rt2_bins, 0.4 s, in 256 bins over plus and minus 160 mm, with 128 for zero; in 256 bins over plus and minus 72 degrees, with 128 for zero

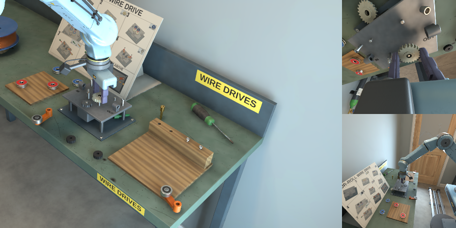R 633 61 91, 0 0 -100, -26 -96 0, 39. Base. Camera -2 -619 707, 68 44 -59, 62 -77 14

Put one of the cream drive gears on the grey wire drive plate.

0 128 128 125 128 128 128 150 128 128 128
